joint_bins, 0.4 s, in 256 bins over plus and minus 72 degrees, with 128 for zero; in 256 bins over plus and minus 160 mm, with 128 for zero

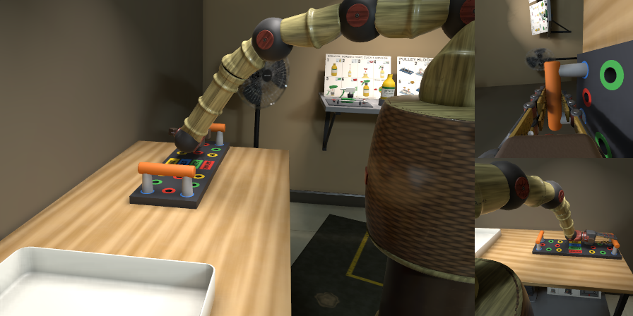R joints 13 92 2 50 -104 74 -124, 775 -436 89, 14 -99 -9, -1 9 -100, 30. Torso joints 364. Base. Camera 278 953 444, 24 -92 -31, -96 -27 3

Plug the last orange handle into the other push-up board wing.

128 128 128 128 128 128 128 90 128 128 128 128
